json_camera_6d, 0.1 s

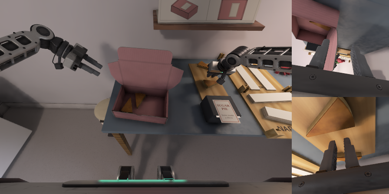R 381 -127 635, 7 16 98, -99 -13 9, 15. L -225 -129 509, 70 42 58, -2 -80 60, 42. Base. Head 0 53. Camera 489, 0 -60 -80
{"right": {"position": [0.381, -0.127, 0.635], "rotation": [-0.140, 0.979, -0.149, -0.987, -0.128, 0.093], "gripper": 0.015}, "left": {"position": [-0.225, -0.129, 0.509], "rotation": [-0.711, 0.435, 0.552, -0.020, -0.798, 0.602], "gripper": 0.042}, "base": [0.000, 0.000, 0.000], "head": [-0.002, 0.926]}

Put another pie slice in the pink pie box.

{"right": {"position": [0.382, -0.124, 0.633], "rotation": [-0.270, 0.946, -0.181, -0.958, -0.245, 0.150], "gripper": 0.053}, "left": {"position": [-0.225, -0.129, 0.509], "rotation": [-0.711, 0.435, 0.552, -0.020, -0.798, 0.602], "gripper": 0.042}, "base": [0.000, 0.000, 0.000], "head": [-0.001, 0.926]}
